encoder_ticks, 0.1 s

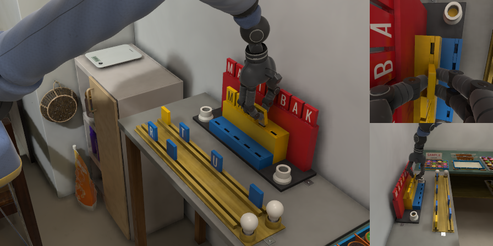R joints -28 131 13 107 -52 18 -32, 731 -563 161, 18 -5 -98, -95 25 -19, 7, tips 0 -16 176, 15 14 178, -15 14 178. Torso joints 570. Camera -242 -1166 841, 61 57 -54, 68 -73 0
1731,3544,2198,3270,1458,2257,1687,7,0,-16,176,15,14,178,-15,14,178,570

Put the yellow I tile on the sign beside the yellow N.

1733,3534,2195,3285,1471,2220,1690,0,0,-7,173,15,8,175,-15,8,176,570
